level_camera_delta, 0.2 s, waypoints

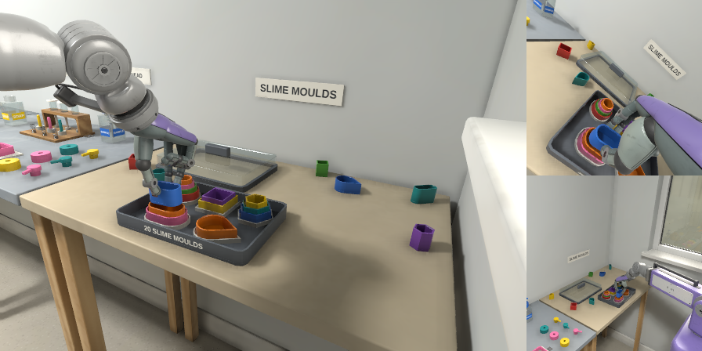R -159 218 494, 0 100 0, 44 0 90, 26, tips 15 25 122, 24 65 123, 6 66 123, -8 29 66, -17 31 59. Base. Camera 293, 1 37 93, 100 -3 0

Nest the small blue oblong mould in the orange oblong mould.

R501503500502503502486t501509498i499494499m500496499r500499500l500500501 B500500500
